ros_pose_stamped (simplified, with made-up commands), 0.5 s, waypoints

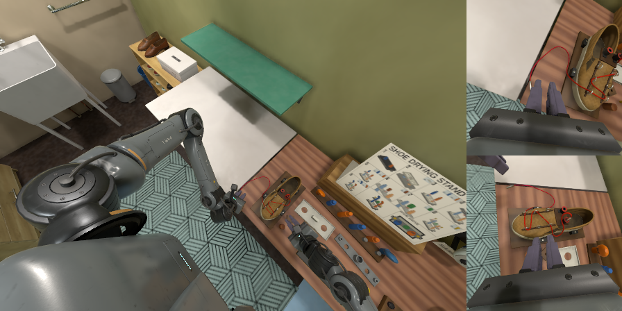R 400 -120 167, 32 55 -77, 93 -1 38, 14. L 331 117 110, 64 5 -77, 22 -97 12, 15. Base. Camera 201 43 923, 28 30 -91, 72 -69 0
right_pose: {position: {x: 0.3998, y: -0.1197, z: 0.1675}, orientation: {x: -0.628, y: -0.702, z: -0.329, w: 0.067}}
right_gripper: {position: 0.0142}
left_pose: {position: {x: 0.3307, y: 0.1165, z: 0.1099}, orientation: {x: 0.932, y: 0.124, z: 0.341, w: 0.020}}
left_gripper: {position: 0.0147}
base: {forward: 0.0000, left: 0.0000, turn_left: 0.000}

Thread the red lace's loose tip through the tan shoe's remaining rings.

right_pose: {position: {x: 0.3904, y: -0.1122, z: 0.1711}, orientation: {x: -0.631, y: -0.706, z: -0.320, w: 0.037}}
left_pose: {position: {x: 0.3195, y: 0.1319, z: 0.0452}, orientation: {x: 0.914, y: 0.136, z: 0.379, w: -0.057}}
base: {forward: 0.0000, left: -0.0001, turn_left: 0.000}
